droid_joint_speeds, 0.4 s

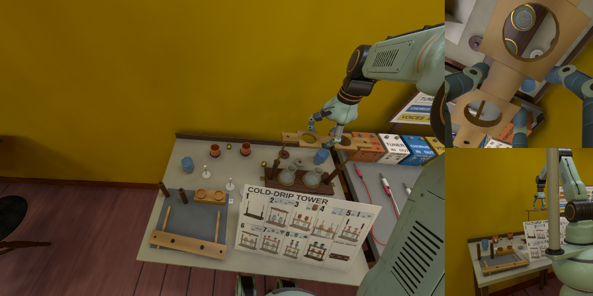R joints 10 21 88 1 63 -10, 505 -90 1049, -1 -1 -100, 100 0 -1, 65, tips 0 -44 147, 33 21 147, -32 21 147. Torso joints 273. Base. Head 6 52. Camera 48 218 1516, 61 6 -79, 10 -99 0

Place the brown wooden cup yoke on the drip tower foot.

[0.00, 0.06, 0.07, 0.00, -0.13, 0.00, 0.65, 0.000, 0.000, 0.000, 0.000, 0.000, 0.000, 0.000, 0.000, 0.000, 0.000, 0.000, 0.000, 0.000, 0.00, 0.00]
